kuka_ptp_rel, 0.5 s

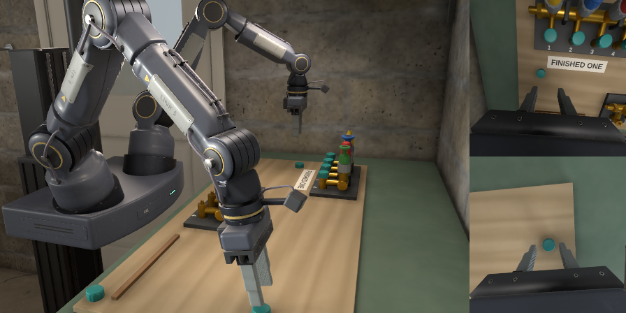R joints -2 41 -29 86 5 39 -23, 556 -355 64, 20 0 -98, 1 -100 0, 46. L joints 1 27 -31 86 -4 60 -26, 461 429 144, 0 0 -100, 1 -100 0, 40. Torso joints 511. Base. Camera 715 -909 447, -32 91 -27, 94 33 -3

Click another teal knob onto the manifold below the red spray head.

R: PTP_REL {A1 1.66, A2 2.11, A3 1.04, A4 0.58, A5 0.64, A6 -2.93, A7 -0.77}
